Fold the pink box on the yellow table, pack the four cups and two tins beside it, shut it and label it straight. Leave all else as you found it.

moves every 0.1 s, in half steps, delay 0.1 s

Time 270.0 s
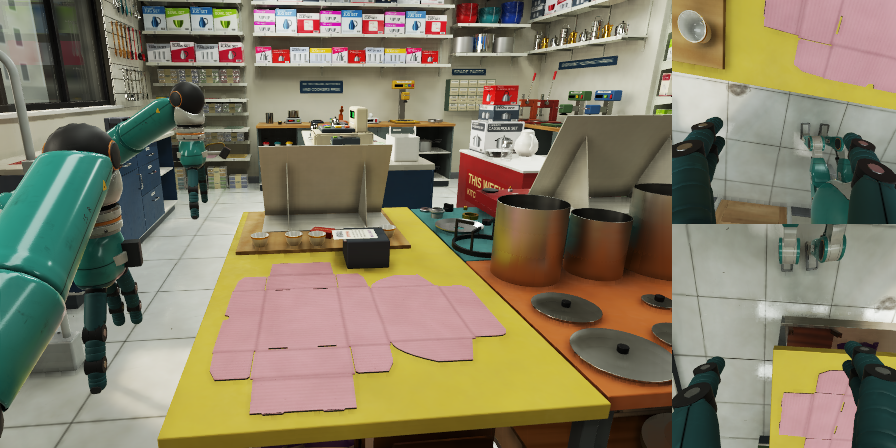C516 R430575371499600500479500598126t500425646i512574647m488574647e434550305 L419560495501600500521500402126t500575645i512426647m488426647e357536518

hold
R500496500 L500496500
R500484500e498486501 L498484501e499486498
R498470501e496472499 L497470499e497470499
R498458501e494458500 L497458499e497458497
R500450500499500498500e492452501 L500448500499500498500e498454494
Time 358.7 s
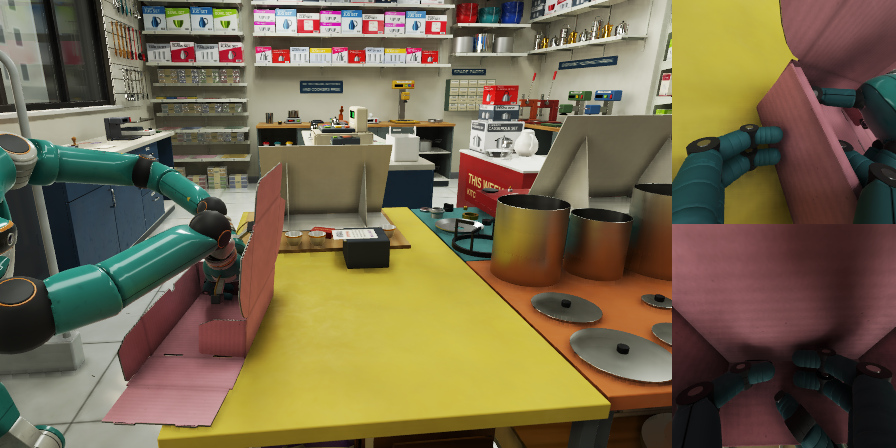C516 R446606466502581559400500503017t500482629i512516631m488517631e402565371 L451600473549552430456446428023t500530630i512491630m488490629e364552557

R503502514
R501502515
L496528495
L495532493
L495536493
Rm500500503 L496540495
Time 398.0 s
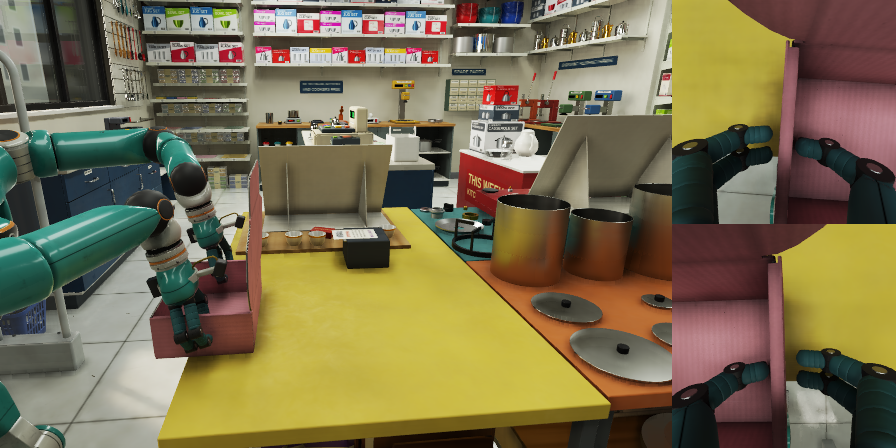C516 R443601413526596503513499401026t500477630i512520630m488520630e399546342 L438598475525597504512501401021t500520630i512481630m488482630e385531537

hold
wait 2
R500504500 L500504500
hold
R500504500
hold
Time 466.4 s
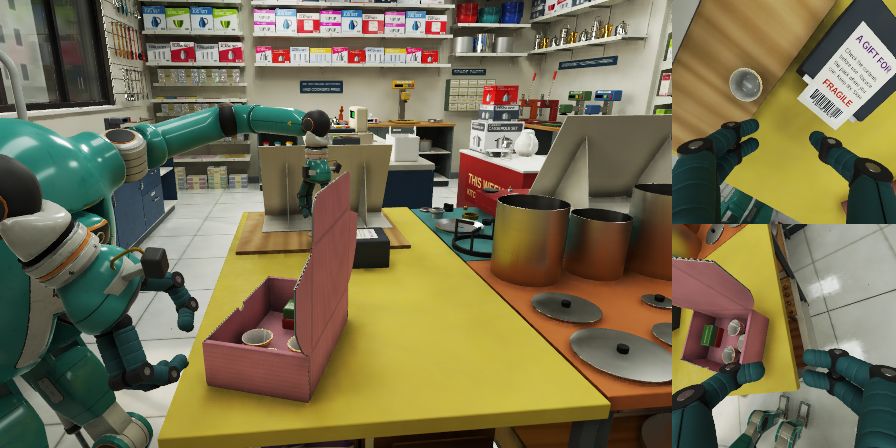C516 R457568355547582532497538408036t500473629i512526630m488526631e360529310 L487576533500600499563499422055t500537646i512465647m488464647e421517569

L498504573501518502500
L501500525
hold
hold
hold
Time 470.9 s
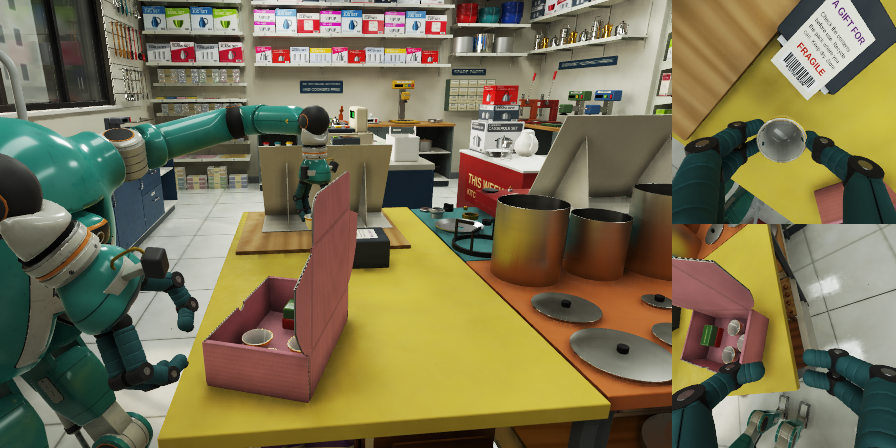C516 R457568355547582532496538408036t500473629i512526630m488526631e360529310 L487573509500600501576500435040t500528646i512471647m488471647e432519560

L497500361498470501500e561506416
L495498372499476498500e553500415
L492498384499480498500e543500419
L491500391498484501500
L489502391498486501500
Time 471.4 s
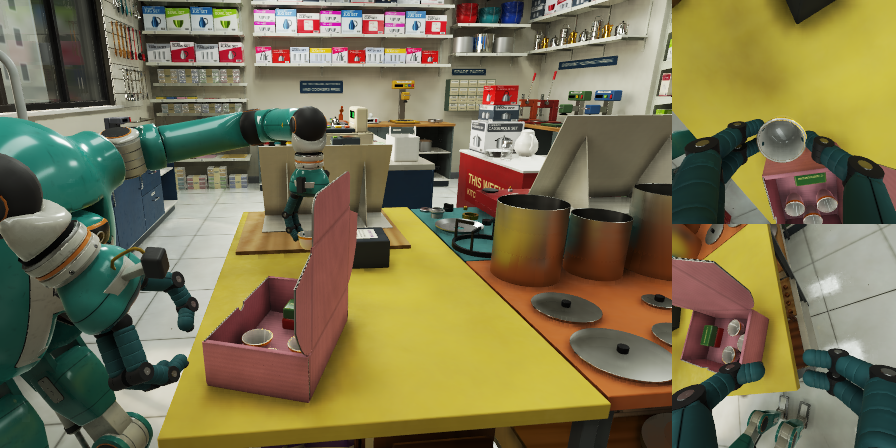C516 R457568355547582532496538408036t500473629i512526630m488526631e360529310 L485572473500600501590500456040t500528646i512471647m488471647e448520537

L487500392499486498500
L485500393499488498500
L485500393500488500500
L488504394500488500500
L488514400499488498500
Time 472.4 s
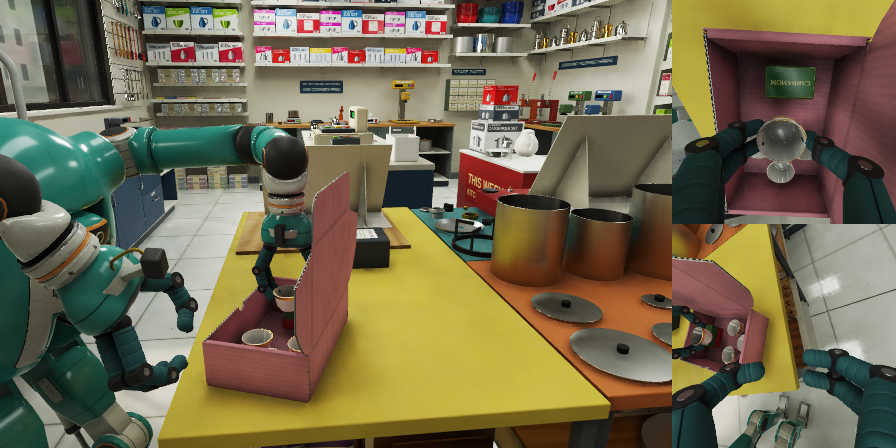C516 R457568355547582532496538408036t500473629i512526630m488526631e360529310 L479584424500600501597501475040t500528646i512471647m488471647e456528495

L498560501
L498544501
L500522500
hold
L501502502
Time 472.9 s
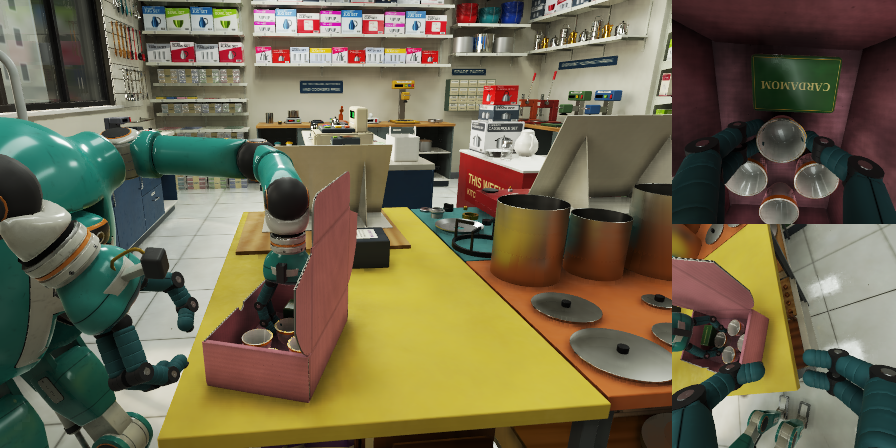C516 R457568355547582532496538408036t500473629i512526630m488526631e360529310 L479598424500600500597500475040t500528646i512472647m488471647e456535495

hold
hold
L500500500
R501498502498498501500 Lt500497499i500502499m500503499
R503494508496496501500 Lt500499500i500500501m500500501
R506490511495496504500 Lt500502500i500498500m500498500
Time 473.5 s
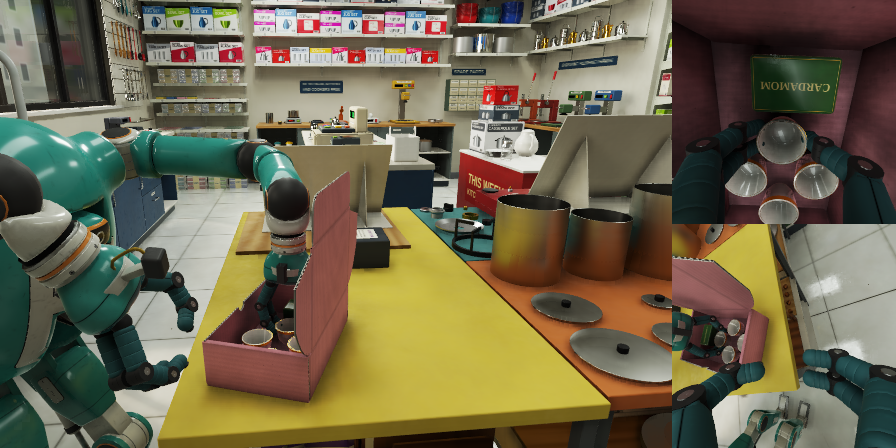C516 R457568355547582532497538408036t500473629i512526630m488526631e360529310 L479599424500600500597500475039t500528646i512472646m488471647e456535495

R506488511495496504500 Lt500503500i500497500m500497500
R506490511495496504500 L500478500t500504500i500496500m500496500
R506490511493494505500 L500438500t500507500i500494500m500494500
R506490511492494503500 L500410500m500496500
R506490511494494502500 L500404500500502500500
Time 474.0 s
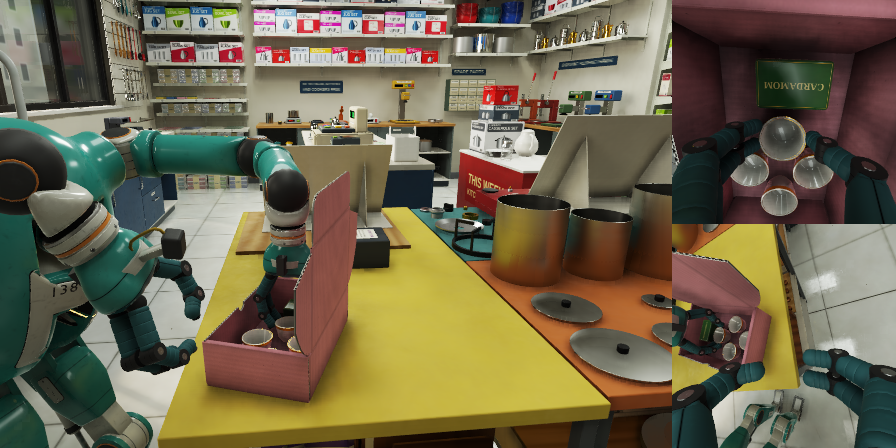C516 R458565358542586530500533406036t500473629i512526630m488526631e367530311 L479592424500600500597500475048t500533646i512468647m488466647e456532496

R503490509495496504500 L502414512501516496500
R505490509495496504500 L506426530499538492500
R506490511495494504500 L509446543499554490500
R506488511495494504500 L511464549500560489500
R506490511494496502500 L511474549500562489500e496482559
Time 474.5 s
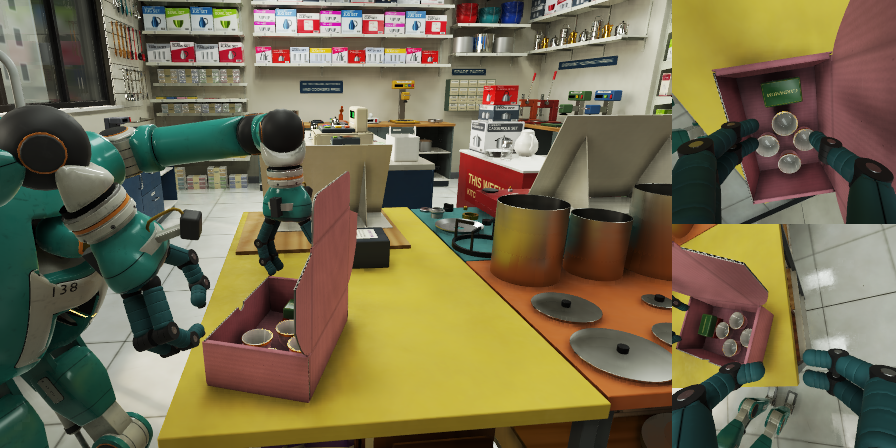C516 R460563361538588527504528404036t500473629i512526630m488526631e373530313 L480571430505600498587495451055t500536646i512465647m488464647e456521502

R506490511492496503500 L511478549499564490500
R504490511493494505500 L511478549498564488500
R506490511495494504500 L512476551498562488500
R506490511495494504500 L512478551500562489500
R506490511495496504500 L511478549500564487500
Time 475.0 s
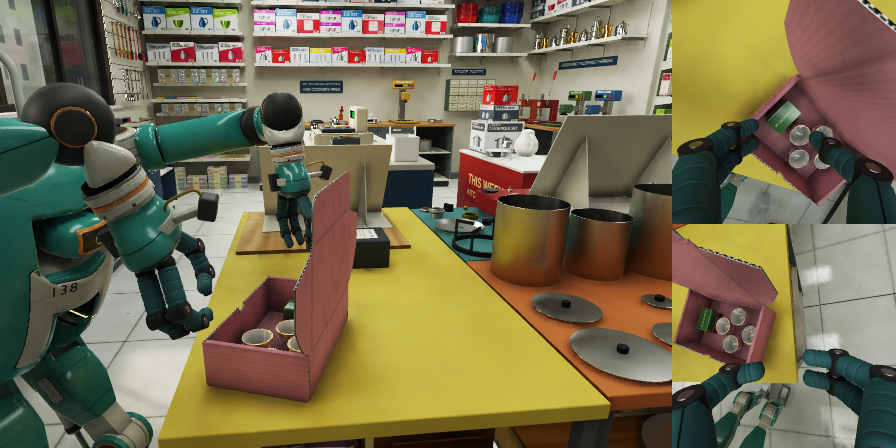C516 R461560364534591524508523403036t500473629i512526630m488526631e379530315 L484564444514599491543486411055t500536646i512465647m488464647e454518520

R506490511494496502500 L511476549498564488500
R506490511494494502500 L512476551498564488500
R505490509493494505500 L512478551500562487500
R506490511493496505500 L512478551500562489500
R506490511494496502500 L514476550499564490500
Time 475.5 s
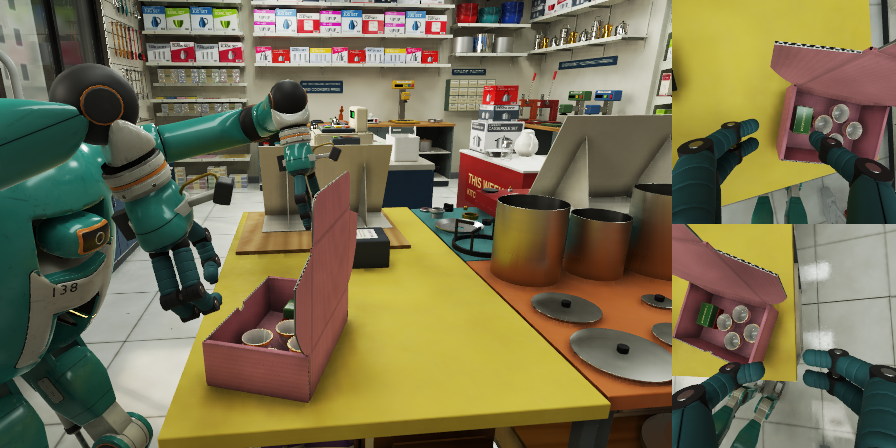C516 R463557366530593521512518402036t500473629i512526630m488526631e386529319 L487557458518596480482483403055t500536646i512465647m488464647e448518537

R504490511495494504500 L514476550498564488500
R503492509 L510482539499548490500e480496533
R501496504498498501500 L504492518501524496500e490496514
Le497496503
hold
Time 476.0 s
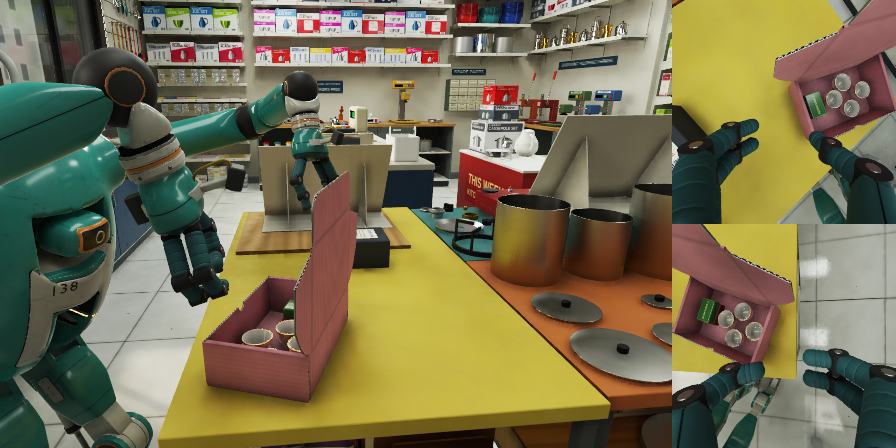C516 R464555369527595518516514402036t500473629i512526630m488526631e390527321 L490552468515594471439486422055t500536646i512465647m488464647e443518546

hold
hold
hold
Lt500506502i500494502m500495501
Lt500516503i500482502m500482502
Lt500531501i500469501m500470501
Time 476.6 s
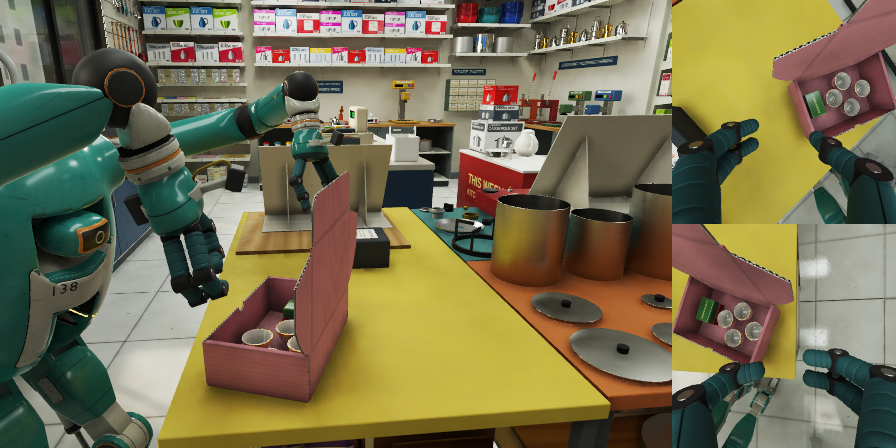C516 R464555369527595518516514402036t500473629i512526630m488526631e390527321 L490552468515595471439486422057t500537646i512464647m488463647e443517546

Lt500530499i500469499m500469499
Lt500523497i500481498m500480498
Li500489497m500488497
Lt500506498
Li500496499m500497499
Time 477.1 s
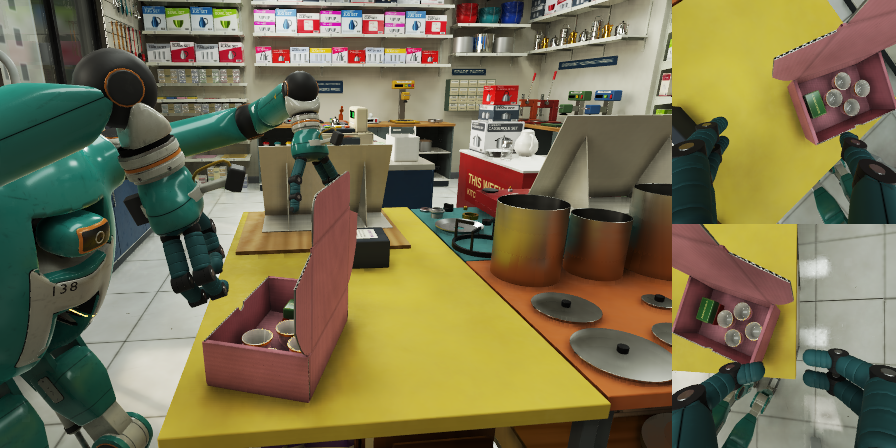C516 R464555368527595518516514402036t500473629i512526630m488526631e390527321 L490552468515595471439486422126t500573646i512430648m488429648e443517546

Lt500501500
R504498499498496501500 L503498501502504499500t500495500i500505500m500504500
R517486494493474505500 L519488500507526502500t500487500i500513500m500512500
R530476489488452508500 L535478498514548503500m500512500
R539476490489442504500 L542478492511560500500t500490500i500511500m500511500
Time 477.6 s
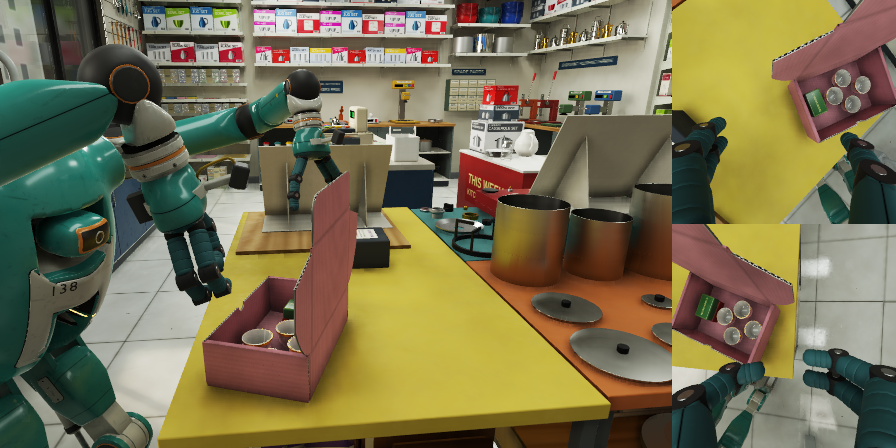C516 R465553368524595518524513404036t500473629i512526630m488526631e392526323 L491551468512595472433488427121t500570646i512432647m488431647e444517544

R540480494493438498500 L540482486506562498500t500493500i500511500m500511500
R538486499501438491500 L534486483495560493500t500494500i500512500m500511500
R539492503507440485500 L532492478487560492500t500495500i500512500m500511500
R541498507510440481500 L532500476481560490500t500494500i500512497m500511499
R539500509514442480500 L531502474477560489500t500493500i500512493m500511495
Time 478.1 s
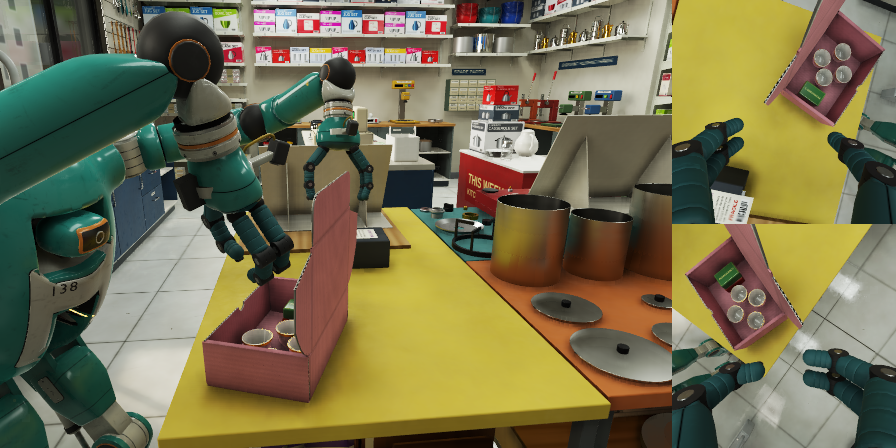C516 R476549367514595527573508432036t500473629i512526630m488526631e403525331 L501546464499595470403492476090t500557646i512450647m488449647e451518530

R539502509514444480500 L531502474476558492500t500492500i500513487m500512490
R535502509514446480500 L527502473478554491500t500491499i500512487m500513485
R522500507508466487500 L517500481487534492500t500491495i500510490m500511488
R507500502502490495500 Lt500491492i500503496m500509493
Lt500491489i500502499m500503498
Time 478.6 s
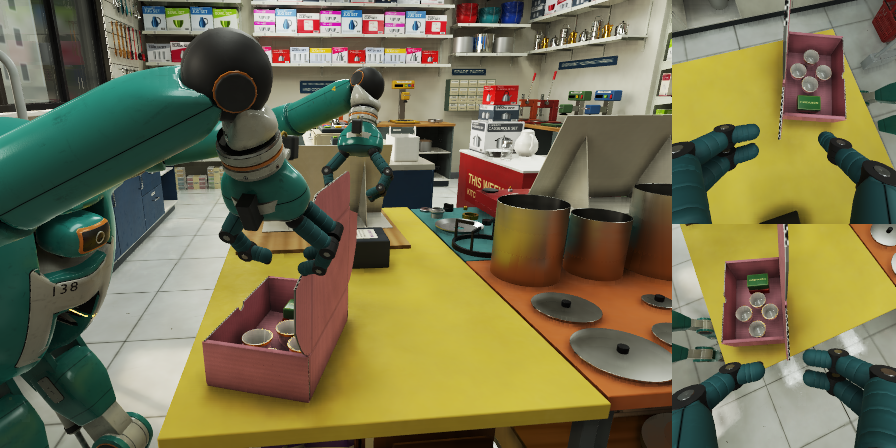C516 R485549370512588545597501474036t500473629i512526630m488526631e410526339 L508547457488588455403500525059t500545645i512470632m488468633e454521519

Lt500488488i500503500m500503500
Lt500490491m500502500
Lt500493497i500501500m500501500
Lt500501504i500504499m500504499
Lt500506504i500501500m500501500
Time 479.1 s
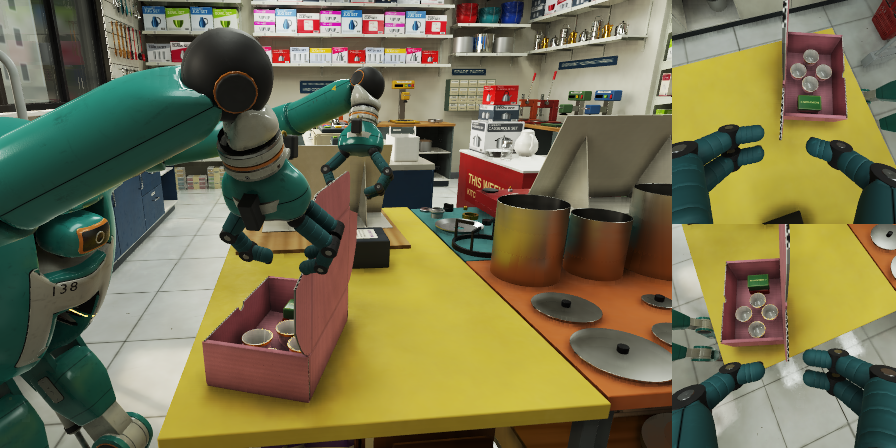C516 R485549370512588546597500474036t500473629i512526630m488526631e410527339 L508547457489588455403500525039t500529630i512473631m488473631e454521519

Lt500500498
hold
hold
Lt500498499
R501506504t500505500i500495500m500495500 L499506496t500494500i500505500m500505500
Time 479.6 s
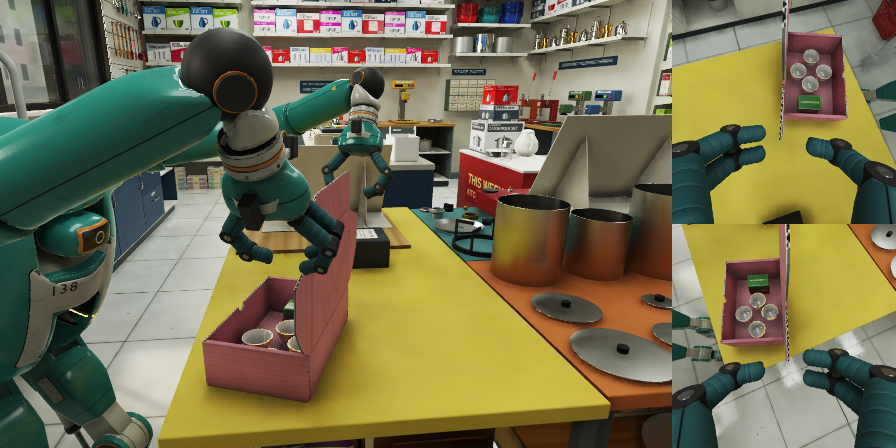C516 R485549370512588546597500474036t500473629i512526630m488526631e410527339 L508547457489588455403500525038t500530630i512475631m488475631e454521519

R508526516 L496530484t500494500
R511546526m500495500 L495550474i500505500m500505500
R515554529t500501500i500500501m500499500 L493558469499500503500t500496500
R511546526t500502499i500497499m500497499 L494550470
R505526515499500498500t500501500i500499500m500499500 L496530484t500501499
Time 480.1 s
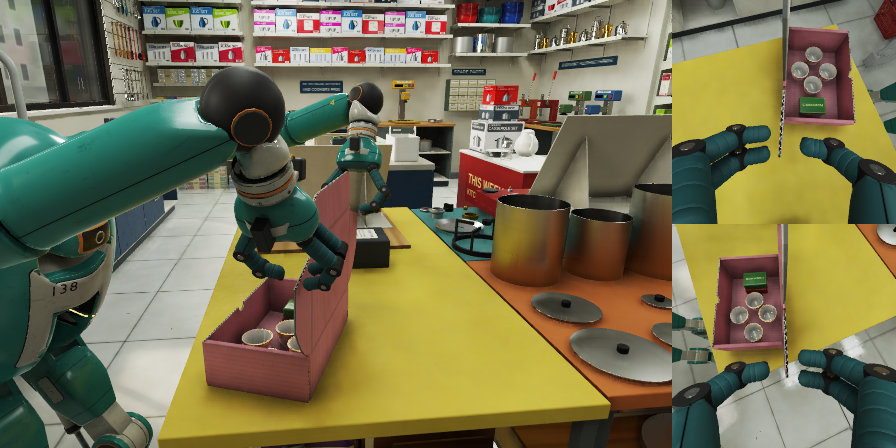C516 R487557374512588545597500474027t500477629i512521630m488521630e411531340 L507556452488588455403500525027t500524630i512480631m488480631e455526519

R501506504t500502499i500496499m500496499 Lt500499498i500503499m500503499
Rt500500501i500500501m500500501 Lt500501500i500501500m500501500
Lt500498500i500499500m500499500
Rt500504501i500496501m500496501 L500500500t500495501i500505500m500505500
Rt500505500i500495500m500495500 Li500505500m500505500
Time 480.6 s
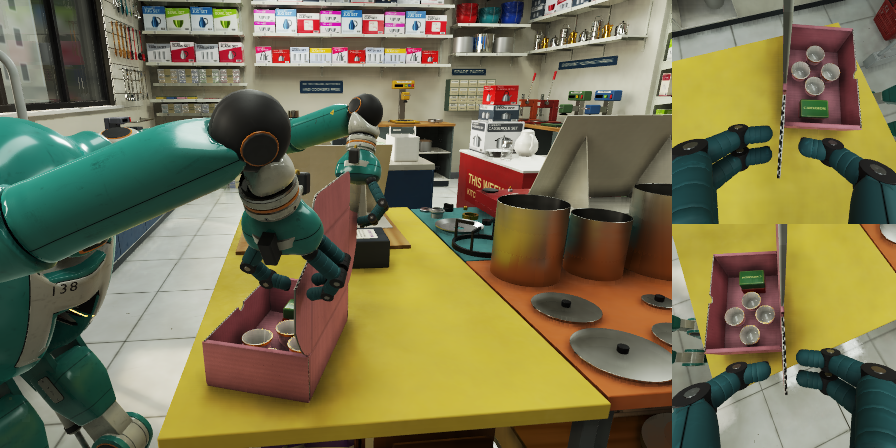C516 R488560376513588545597499474024t500479630i512520631m488520631e411533340 L507559450488588454403499525024t500522629i512481630m488481630e455528518

Ri500495500m500495500 Lt500495500
Rt500504500i500494500m500495500 Lt500496500i500505500m500505500
Rt500503500i500495500m500495500 Lt500497500i500505500m500505500
Rt500503500i500495500m500495500 Lt500497500i500505500m500505500
Rt500504500i500494500m500495500 Lt500496500i500505500m500505500
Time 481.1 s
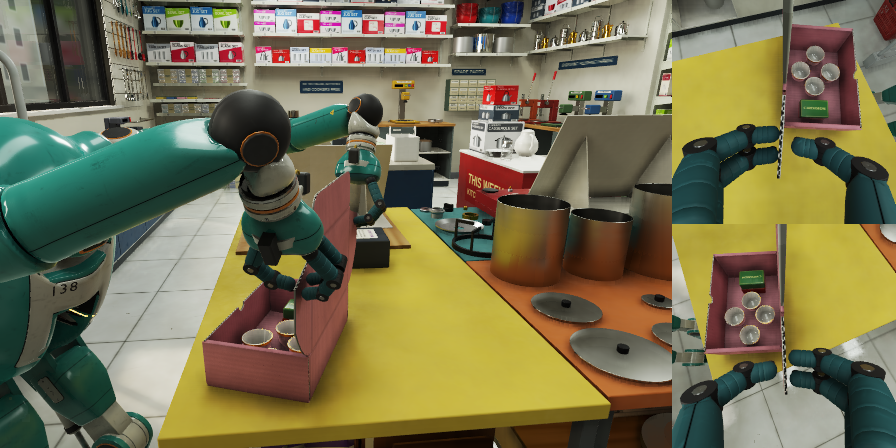C516 R488560376513588545597499474010t500485630i512512631m488512631e411533340 L507559450488588454403499525010t500515630i512488631m488488631e455528518

Rt500504500i500495500m500495500 Lt500496500i500505500m500505500
Rt500504500i500494500m500495500 Lt500496500i500505500m500505500
Rt500505499m500495499 Lt500496500i500504500m500504500
Rt500501499i500499499m500499499 Lt500498500i500500499m500501500
Rt500506495i500495496m500495496 Lt500496497i500503498m500503498
Rt500512491i500490493m500491494 Lt500491493i500508495m500508495
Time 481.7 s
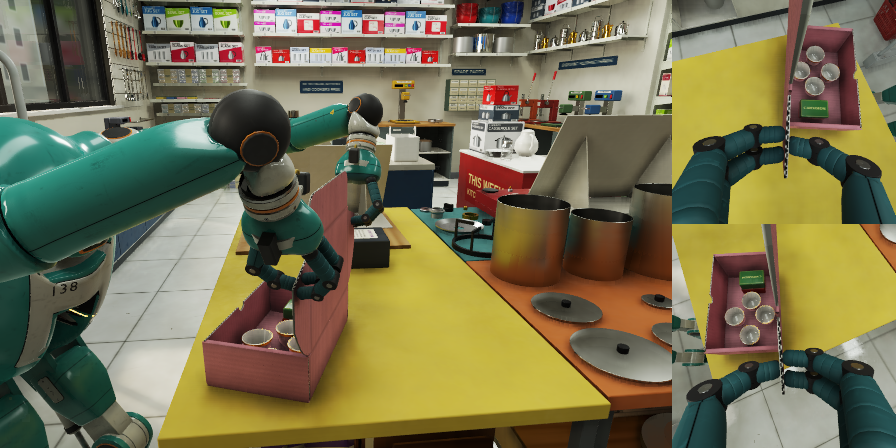C516 R488560376513588545597499474000t500489630i512506631m488506631e411533340 L507559450488588454403499525000t500511630i512493631m488494631e455528518

Rt500514489i500488492m500489492 Lt500486489i500513492m500512492
Lm500512492
Rt500514490i500488492m500488493 Lt500486490i500512492m500512492
Ri500488493 Li500512493
hold
R498500501501508502500 L496500499501492502500
R489500506501530510500 L489500498503470508500
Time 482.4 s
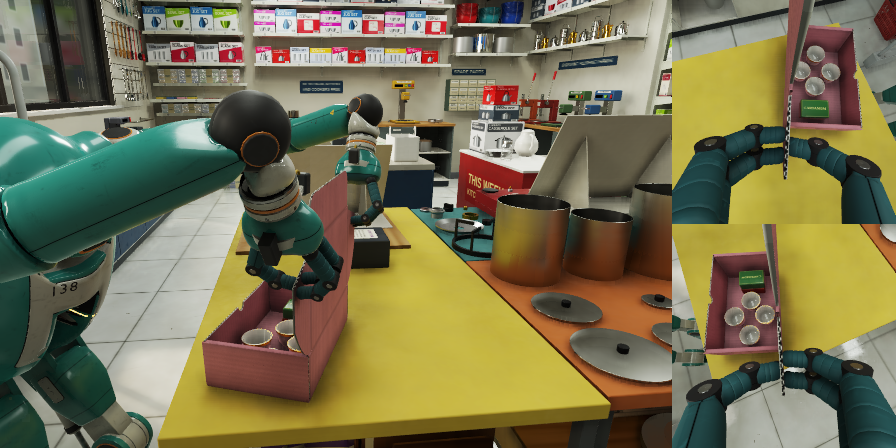C516 R488561376513588545597499474000t500490629i512505630m488505630e411533340 L507559450488588454403499525000t500509629i512495630m488495630e455528518

R483500512504552516500 L480498497505448513500
R481500517504560518500 L475498494505440515500
R482500521507560519500 L475498490506438517500
R483500523507560519500 L476500487504440518500
R485502524507560519500 L476500485502440516500e493486522
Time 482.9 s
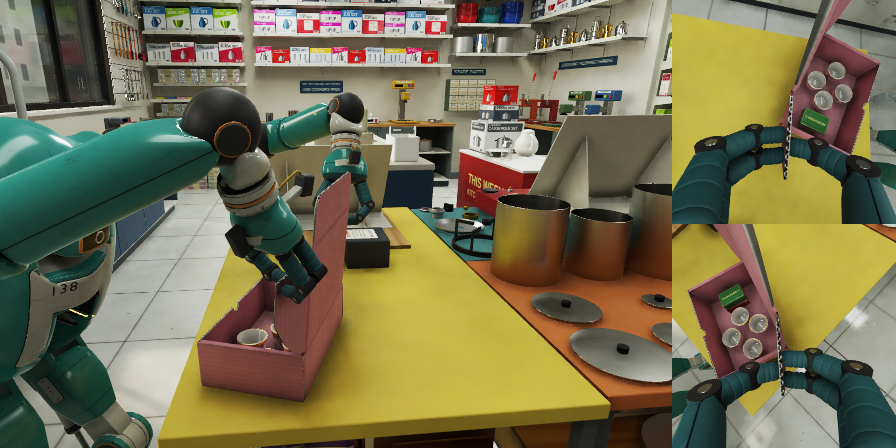C516 R484561378520590540575512435000t500490629i512505630m488505630e406534334 L502559450499590455403488479000t500510629i512495630m488494630e453528527

R485504524510560516500 L475502483500438517500
R488504526514560514500 L476504481498438518500
R492506526515562514500 L479504478493440517500
R495508527515562514500 L481506477491440516500
R495508527517562511500 L481508477491438516500
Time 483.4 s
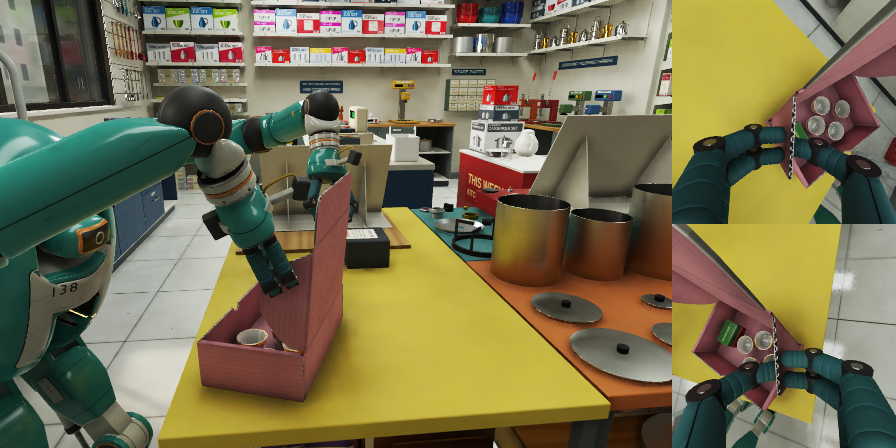C516 R481560383530590532525526407000t500489630i512505630m488506630e403534331 L497559447511590457433475430000t500510630i512494630m488494630e451525533

R495510527518560508500 L481508477489440517500
R499510526522560507500 L483508476485442516500
R502510523524560502500 L487508475479442512500
R504510522528558494500t500518487i500489495 L491508476473442508500
R500512517523544487500 L489510481476458498500t500482487i500511495m500514491
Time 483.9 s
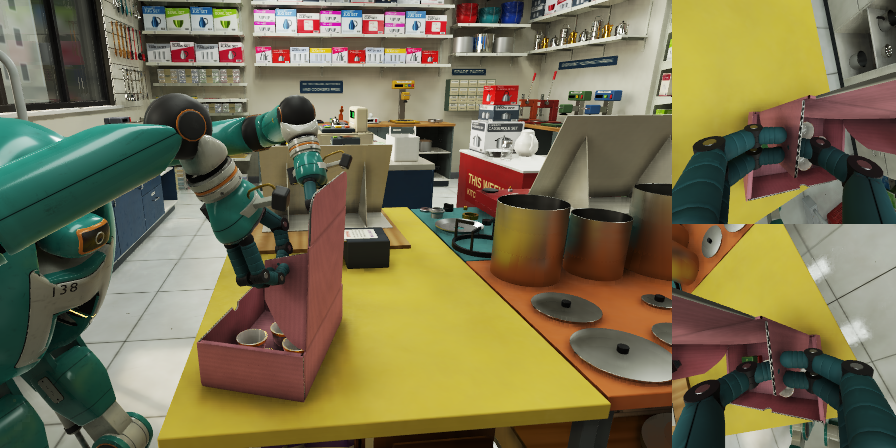C516 R480561390543587526469541414001t500487631i512505629m488506631e402535330 L493559442526586456485459410001t500512631i512494629m488494631e450524535

R483518506502504482500 L478518499492498484500e485502531
R465526498480470480500t500519485i500491496 L467526516507532472500
R459534493472460476500 L462534520512542468500
R460540495473466473500 L464540519509536465500t500481486i500510497
R465548498480478469500 L465548515504526463500
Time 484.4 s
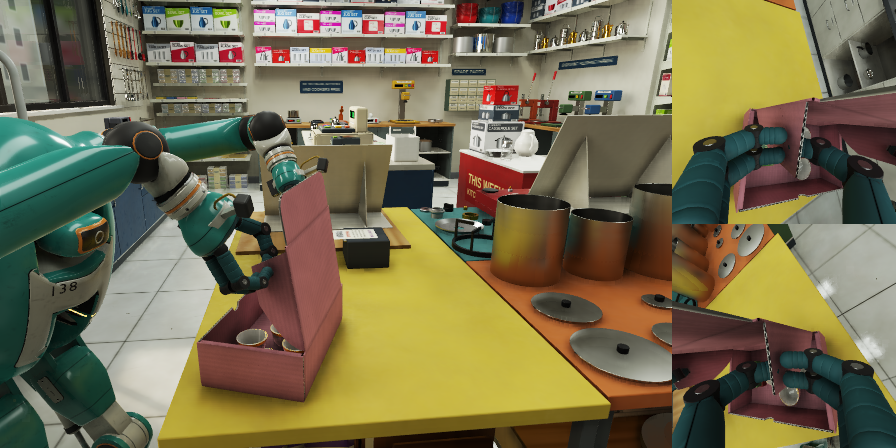C516 R474564392558578524479542412001t500487631i512505628m488506631e393538323 L487562444540577451475457413001t500512631i512495628m488494630e445525544

R467552503487484469500 L468554511498516465500
R470554504488486472500i500491498 L472556510497514469500
R474552505487486475500 L476556511499514473500
R480550505489488474500 L481554507499512475500
R485540505493492479500 L487544505499508479500t500481485i500508499m500512493
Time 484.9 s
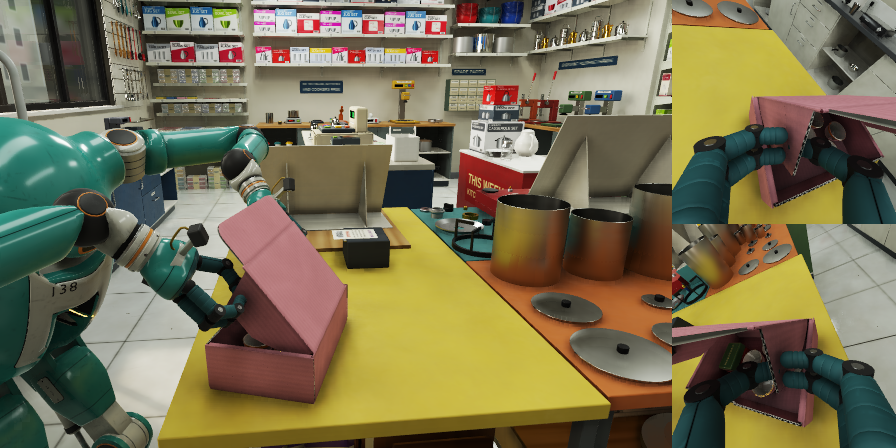C516 R465575392575563522504529404001t500488631i512505628m488506631e381546317 L479574447555562443449471419001t500513631i512495628m488494630e439532555

R493522505495494491500 L494526502500504489500
R503500501497496503500 L502506499503502501500
R510478499501498515500 L510486499507502513500
R513468500502498518500t500519485i500492499 L514474497509502518500e510454488
R509478501 L509484497e507466491
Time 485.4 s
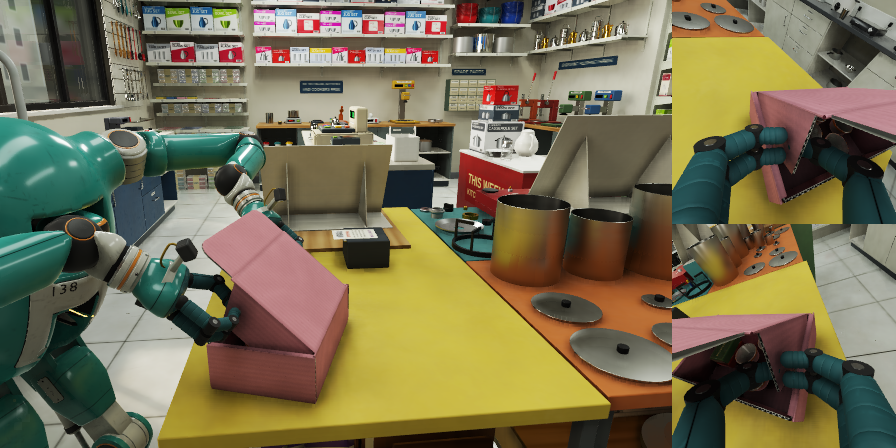C516 R463578392577560522508525403001t500488631i512505629m488506630e378548316 L478576448557559443445476420001t500513632i512495629m488495630e438535556

Le502490499
R501500502501498502500 Lt500481483
hold
hold
L500500500500500500500
